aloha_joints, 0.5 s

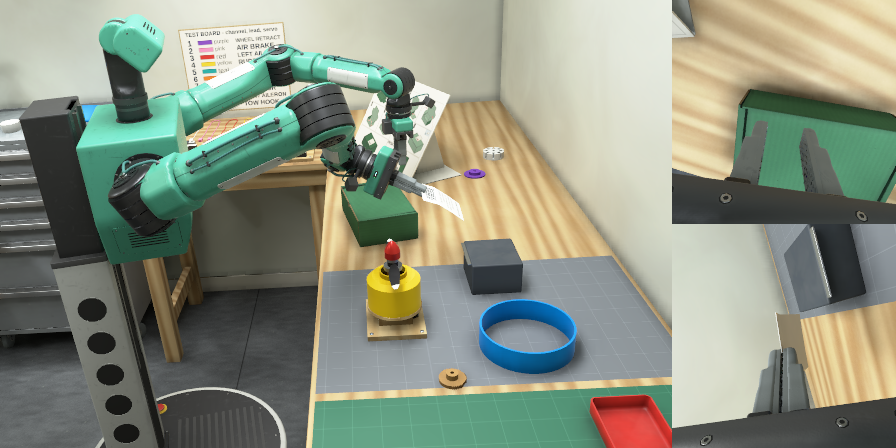R joints 117 20 -125 111 -134 92 35, 669 -155 194, 80 -45 -40, -35 19 -92, 0. L joints 105 25 -106 73 106 -85 44, 709 153 157, 0 0 -100, -2 -100 0, 30. Torso joints 603. Base. Camera 251 -1497 809, 14 89 -44, 98 -19 -7
[1.836, 0.433, -1.854, 1.268, 1.846, -1.482, 0.773, 0.27, 2.043, 0.349, -2.188, 1.946, -2.332, 1.606, 0.616, 0.00, 0.603, 0.000, 0.000, 0.000]

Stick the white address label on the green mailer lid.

[1.836, 0.433, -1.854, 1.268, 1.846, -1.482, 0.773, 0.27, 1.989, 0.131, -2.083, 1.905, -2.271, 1.720, 0.674, 0.00, 0.603, 0.000, 0.000, 0.000]
